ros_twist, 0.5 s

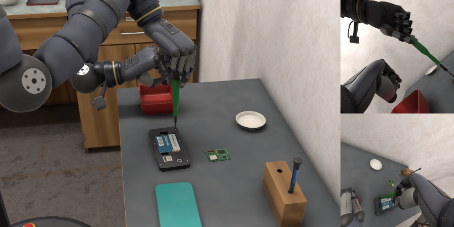R 462 -41 1019, -4 -11 -99, 93 -38 1, 3, tips 16 34 124, 16 59 125, 6 45 63, -10 43 56, -22 42 50. L 460 76 962, 84 25 -49, -51 3 -86, 0, tips 21 -44 80, 18 -48 125, 6 -43 74, -10 -40 67, -22 -39 60. Base. Camera 509 -868 1489, -6 83 -56, 100 7 -1

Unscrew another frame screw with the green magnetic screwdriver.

right_twist: {linear: {x: 0.000, y: 0.000, z: 0.005}, angular: {x: 0.00, y: 0.00, z: 0.00}}
right_gripper: {position: 0.000}
right_thumb: {thumb_x: 0.000, thumb_y: 0.000, thumb_z: 0.000}
right_index: {index_x: 0.000, index_y: 0.000, index_z: 0.000}
right_middle: {middle_x: 0.000, middle_y: 0.000, middle_z: 0.000}
right_ring: {ring_x: 0.000, ring_y: 0.000, ring_z: 0.000}
right_little: {little_x: 0.000, little_y: 0.000, little_z: 0.000}
left_twist: {linear: {x: 0.000, y: 0.000, z: 0.000}, angular: {x: 0.00, y: 0.00, z: 0.00}}
left_gripper: {position: 0.000}
left_thumb: {thumb_x: 0.000, thumb_y: 0.000, thumb_z: 0.000}
left_index: {index_x: 0.000, index_y: 0.000, index_z: 0.000}
left_middle: {middle_x: 0.000, middle_y: 0.000, middle_z: 0.000}
left_ring: {ring_x: 0.000, ring_y: 0.000, ring_z: 0.000}
left_little: {little_x: 0.000, little_y: 0.000, little_z: 0.000}
cmd_vel: {linear: {x: 0.000, y: 0.000}, angular: {z: 0.000}}
